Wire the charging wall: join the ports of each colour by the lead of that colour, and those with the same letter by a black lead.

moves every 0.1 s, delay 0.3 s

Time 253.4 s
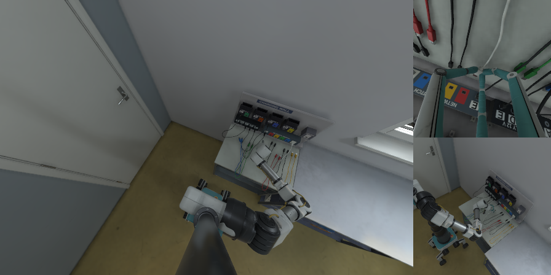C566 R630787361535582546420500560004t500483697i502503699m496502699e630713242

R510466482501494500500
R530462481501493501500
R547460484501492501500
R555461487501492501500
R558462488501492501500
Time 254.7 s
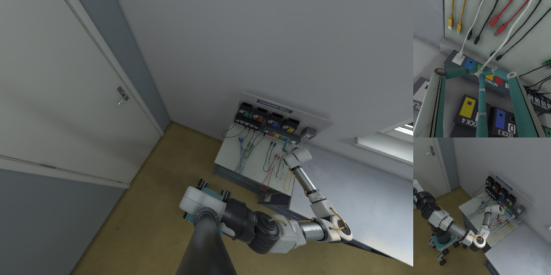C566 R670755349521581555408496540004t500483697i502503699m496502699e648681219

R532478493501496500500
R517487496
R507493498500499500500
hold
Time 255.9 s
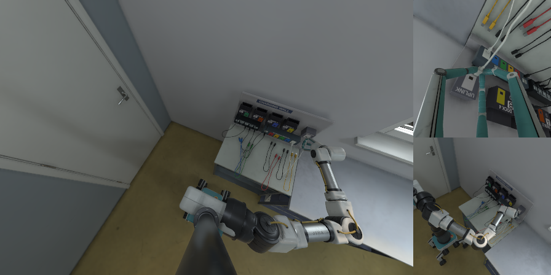C565 R692743351515582555406495533004t500483697i502503699m496502699e648677225

R502498507
hold
Rt500532486i457474469m544474469
Rt500537483i452471464m549472464
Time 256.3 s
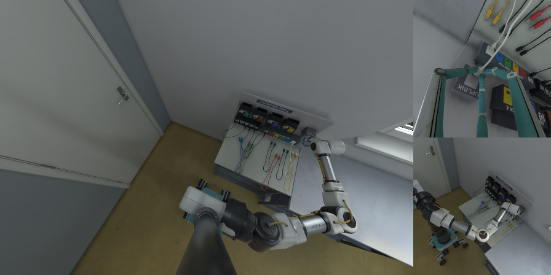C566 R695743356515584553406496534004t500483697i502503699m496502699e648677232

Rt500541480i448469458m553469458
Rt500543479i446467455m555468455
Rt500542479
hold
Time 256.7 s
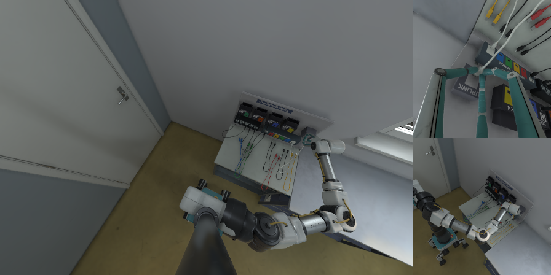C565 R695743356516584553406496534003t500484697i502503699m496503699e648677233

hold
hold
R499498501502500503500
R500498501503500505500
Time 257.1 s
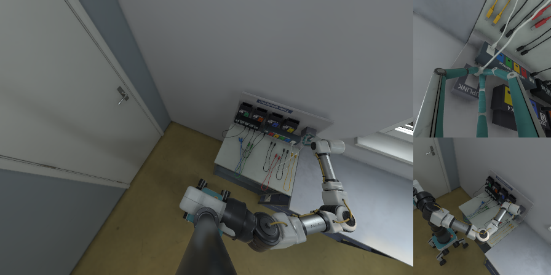C565 R695743356516584553406496534003t500484697i502503699m496503699e648677233

R501498501504500507500
R501498501504500507500
hold
R499498500501500503500
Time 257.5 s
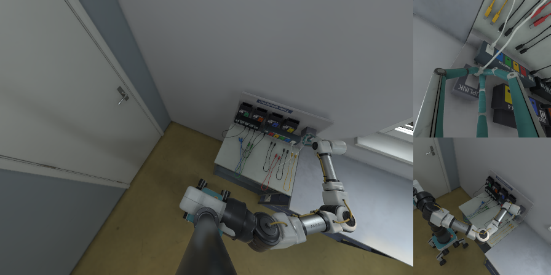C565 R695743356513583554406492534003t500485696i502503699m496503699e648677233

hold
hold
Rt500537483i450469461m551470461
Rt500541480i446467455m555467455
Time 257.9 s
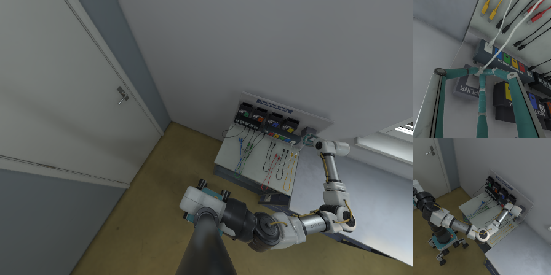C565 R695743357508582556407486534003t500485696i502503699m496503699e648677233

hold
R500497502
R501497504
R502497506
R502497508
R502497507
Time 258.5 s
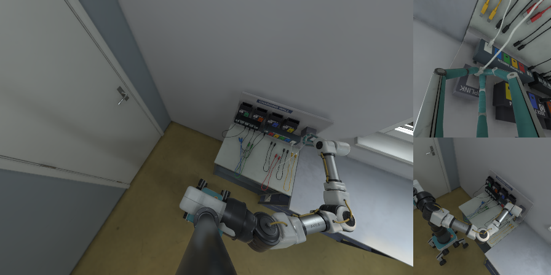C566 R695743357508582556407485534003t500485696i502503699m496503699e648677233

Rt500541480
hold
hold
hold
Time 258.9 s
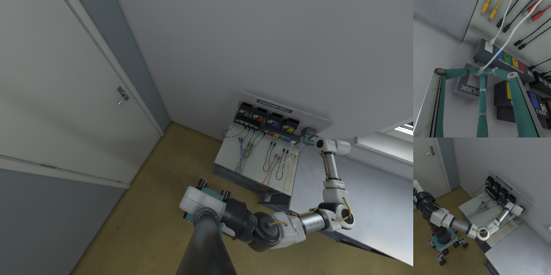C565 R696743358507583556407485534003t500485696i503504699m497504699e648677236

R500497504
R501497505
R502497506
R502497507
hold
